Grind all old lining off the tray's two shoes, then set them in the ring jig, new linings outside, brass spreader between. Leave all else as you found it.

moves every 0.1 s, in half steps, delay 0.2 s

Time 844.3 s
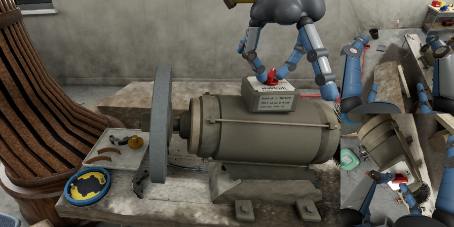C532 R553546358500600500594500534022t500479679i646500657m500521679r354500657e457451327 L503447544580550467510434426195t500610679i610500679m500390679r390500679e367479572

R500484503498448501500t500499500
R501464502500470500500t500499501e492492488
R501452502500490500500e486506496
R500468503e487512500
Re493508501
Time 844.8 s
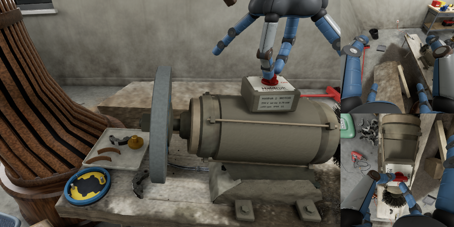C532 R553540358500600500569500573021t500479679i646500657m500521679r354500657e456451326 L503446544580550467510434426195t500610679i610500679m500390679r390500679e367479572

hold
R501502502
hold
hold
hold
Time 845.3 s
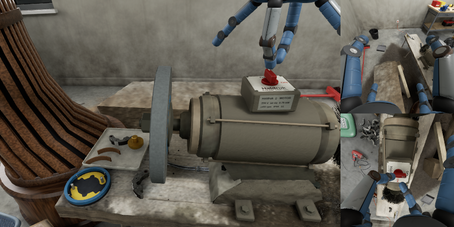C532 R553537358500600500569500573021t500480679i646500657m500521679r354500657e456452326 L503447544580550467510434426195t500610679i610500679m500390679r390500679e367479572

hold
hold
hold
hold
hold
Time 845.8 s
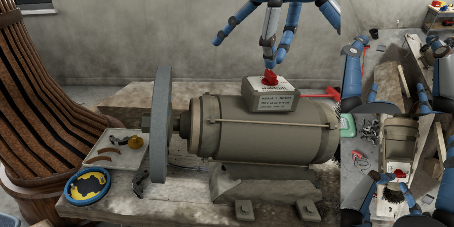C532 R553537358500600500569500573021t500480679i646500657m500521679r354500657e456452326 L503447544580550467510434426195t500610679i610500679m500390679r390500679e367479572

hold
hold
hold
hold
hold
